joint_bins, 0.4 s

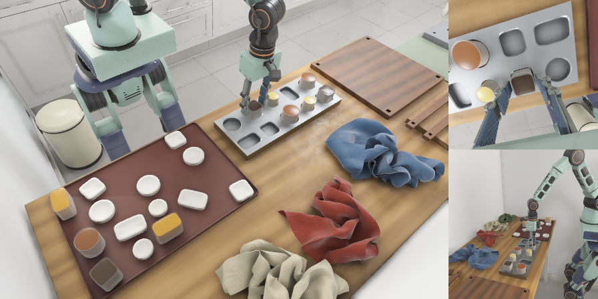R joints -42 33 -13 113 12 35 23, 413 230 58, -1 -1 -100, -3 -100 1, 54. Torso joints 399. Base. Camera 868 -256 669, -48 40 -78, 62 79 2

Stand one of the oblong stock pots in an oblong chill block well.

127 104 122 130 120 149 129 100 128 128 128 128
